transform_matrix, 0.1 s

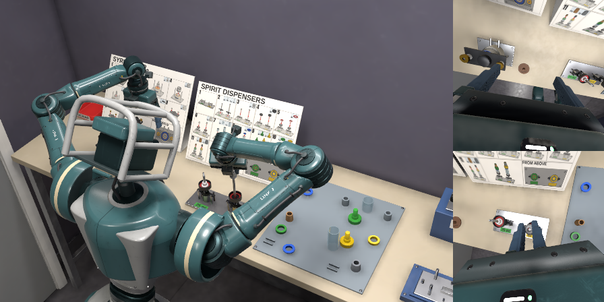R 426 -48 1073, 46 19 -87, 38 -92 0, 15. L 467 333 1121, 0 0 -100, 0 -100 0, 110. Base. Camera -631 -781 2175, 64 45 -62, 53 -85 -7
right matrix: 0.803 0.382 0.458 0.426 0.330 -0.924 0.193 -0.048 0.497 -0.004 -0.868 1.073; gripper: 0.015
left matrix: 1.000 0.002 0.001 0.467 0.002 -1.000 0.000 0.333 0.001 0.000 -1.000 1.121; gripper: 0.110
base: 0.000 0.000 0.000

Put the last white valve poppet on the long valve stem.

right matrix: 0.803 0.382 0.457 0.426 0.329 -0.924 0.193 -0.048 0.496 -0.005 -0.868 1.063; gripper: 0.011
